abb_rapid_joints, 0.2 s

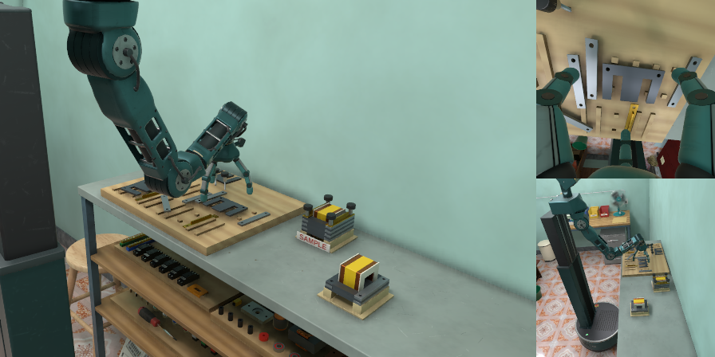R joints -18 22 96 33 -94 131, 487 192 89, 0 -1 -100, -23 -97 1, 144, tips 0 -81 152, 70 40 153, -69 40 153. Torso joints 745. Base. Camera -315 -943 665, 61 71 -36, 77 -64 5
MoveAbsJ [-18.0,22.5,96.0,32.8,-94.4,130.7], vmax, fine, tool0;
g_MoveTo 144.4;
Set_thumb [0.0,-80.8,152.4];
Set_index [69.8,40.3,152.7];
Set_middle [-69.4,40.1,152.7];
Set_torso [744.8];
Set_base [0.0,0.0,0.0];

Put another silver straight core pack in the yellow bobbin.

MoveAbsJ [-24.2,28.2,86.4,35.3,-93.9,124.3], vmax, fine, tool0;
g_MoveTo 143.9;
Set_thumb [0.0,-80.4,152.9];
Set_index [69.8,40.0,152.8];
Set_middle [-69.4,39.9,152.8];
